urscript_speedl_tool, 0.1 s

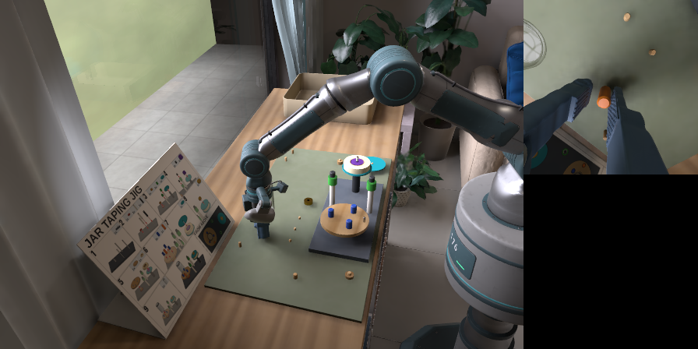R -60 825 909, 0 100 0, 21 0 -98, 26. Base. Camera 856, -4 57 82, 100 8 0

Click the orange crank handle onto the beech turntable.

speedl(in_tool([0.002, -0.004, -0.002, -0.01, 0.02, 0.09]), a=5)
rq_move(233)
set_base([0.000, 0.000, 0.00])
